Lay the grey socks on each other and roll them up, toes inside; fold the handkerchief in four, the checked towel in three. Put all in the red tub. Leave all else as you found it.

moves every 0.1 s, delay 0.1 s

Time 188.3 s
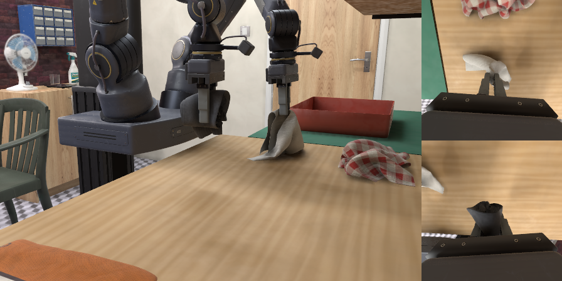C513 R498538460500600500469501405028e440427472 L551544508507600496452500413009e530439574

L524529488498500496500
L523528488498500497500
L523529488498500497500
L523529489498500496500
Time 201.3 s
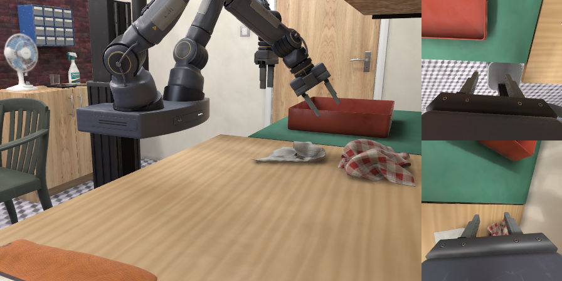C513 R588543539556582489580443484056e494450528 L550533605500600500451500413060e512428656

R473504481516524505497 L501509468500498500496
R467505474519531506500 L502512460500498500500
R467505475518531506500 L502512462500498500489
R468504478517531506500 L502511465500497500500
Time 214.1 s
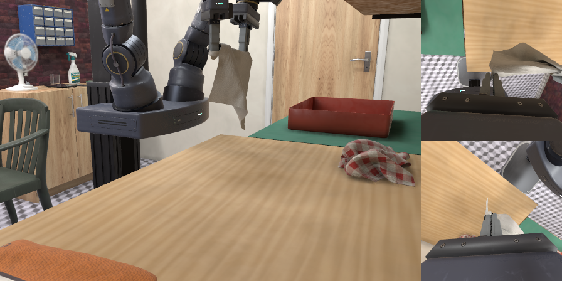C513 R502503505500600502485498599001e428425525 L523503549491598482456480413005e514428634

hold
R497499493
hold
hold
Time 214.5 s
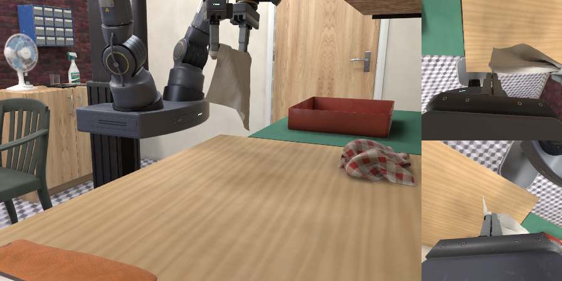C513 R502503506501600503492497600001e428425525 L523503548491598481455479413002e514428635

hold
hold
hold
hold
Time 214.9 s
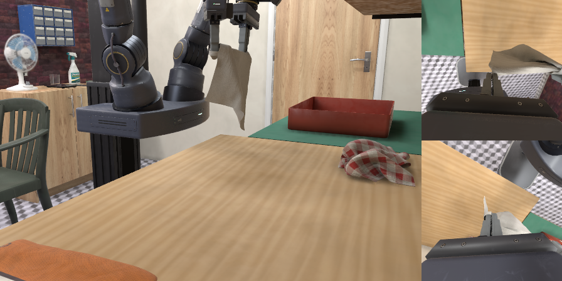C513 R502503506501600503492497600001e429425525 L523503548491598481455479413002e514428635

hold
hold
hold
hold
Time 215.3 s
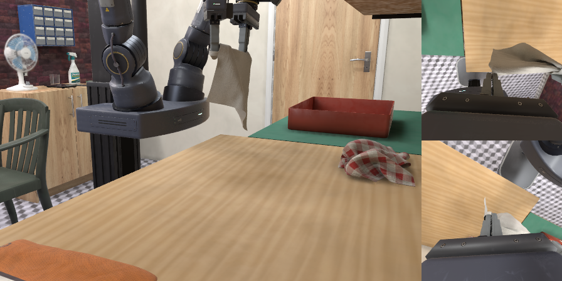C513 R502503506501600503492497600001e429425525 L523503548491598481455479413002e514428635

hold
hold
hold
hold
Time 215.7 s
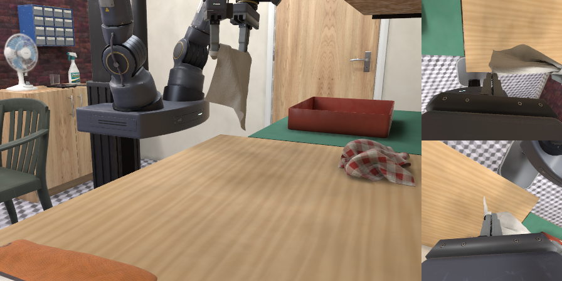C513 R502503506501600503492497600001e429425525 L523503548491598481455479413002e514428635

hold
hold
hold
hold
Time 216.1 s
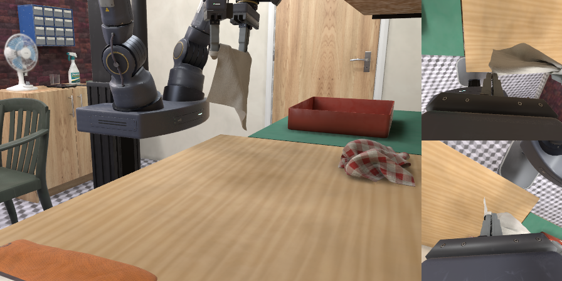C513 R502503506501600503492497600001e429425525 L523503548491598481455479413002e514428635

hold
hold
hold
hold
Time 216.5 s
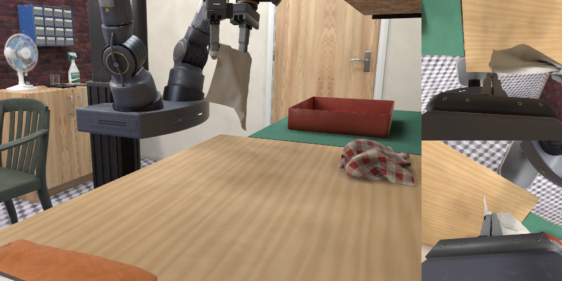C513 R502503506501600503492497600001e429425525 L523503548491598481455479413002e514428635

hold
hold
R498500498504503497500 L501501503501499500500
R501500503511503494500 L499501498498499502500
R503500507515502493500 L497501493496499503500
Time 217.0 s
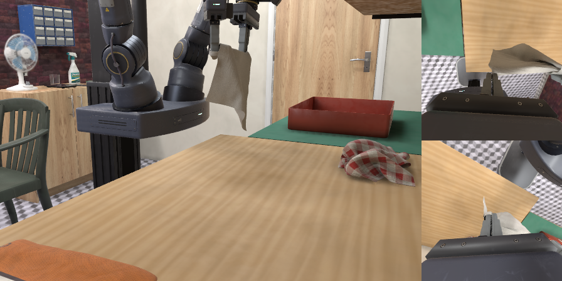C513 R502503506502600506492494600001e428425525 L523503548491598481456478413002e514428635

R505499511516500492500 L495501490494499503500
R506499514517500491500 L493500488493500503500
R506498514516500492500 L493499489493500503500
R504499509511500495500 L496499493
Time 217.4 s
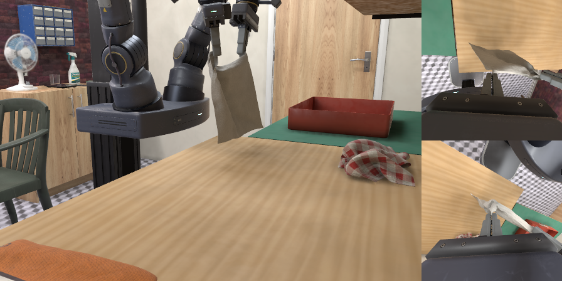C513 R504503510514595528492473596002e427425524 L521503544487595473458470414002e515428635

L498499498498500501500
L499499500
hold
hold
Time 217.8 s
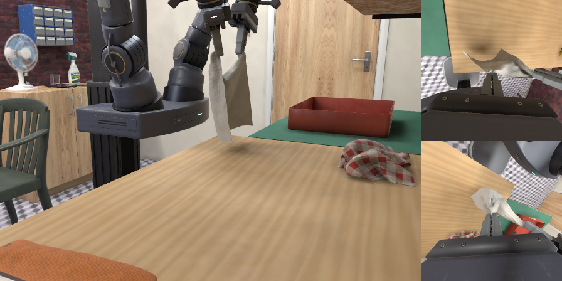C513 R505503512518591537491464593002e428425524 L520503542485594470458466416002e515429635

hold
hold
hold
hold
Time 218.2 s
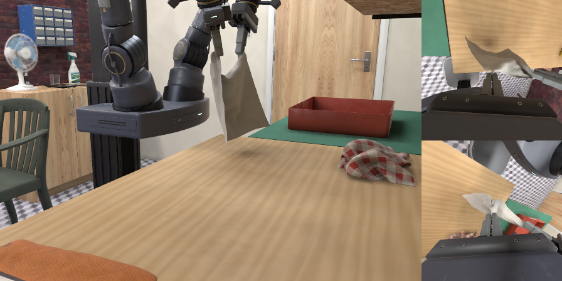C513 R505503512518591537491464593002e428425524 L520503542485594470458466416002e515429635

hold
hold
hold
R499499501
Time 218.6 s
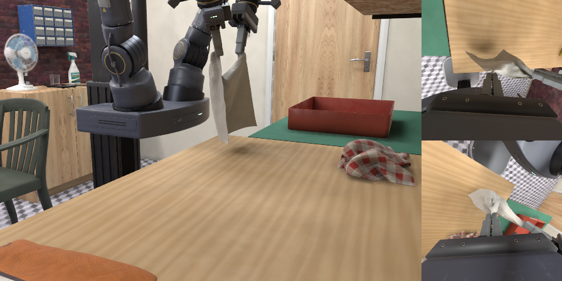C513 R505503512518591537491464593002e428425524 L520503542485594470458466416002e515429635

hold
hold
hold
hold
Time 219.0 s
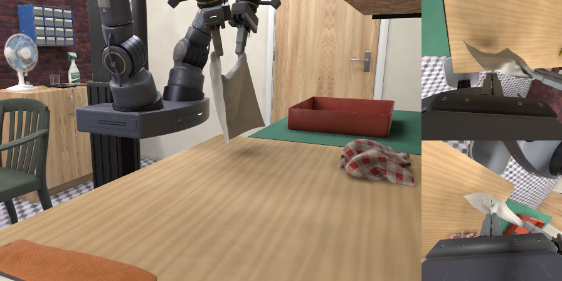C513 R505503512518591537491464593002e428425524 L520503542485594470458466416002e515429635

hold
R496499494496501502500 L503500509504500498500
R493499487491502504500 L506500516508500496500
R491499483489502506500 L507499519510500494500
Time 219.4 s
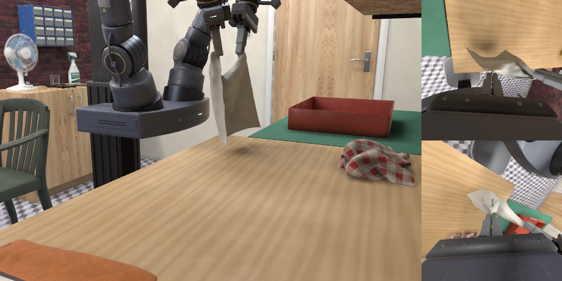C513 R505503511517592535492466594002e428425524 L521503543486595472458468415002e515428635

R491499484490502506500 L507499518510500495500
R494500490 L505499512507500497500
R498499497497501501500
R499499500499500500500
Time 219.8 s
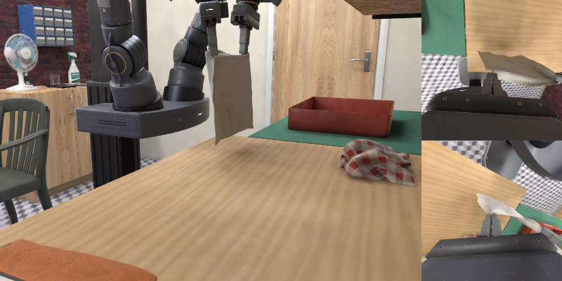C513 R502503504511597523496478597002e427425524 L524503549492598484456482412002e514428634

hold
hold
hold
hold
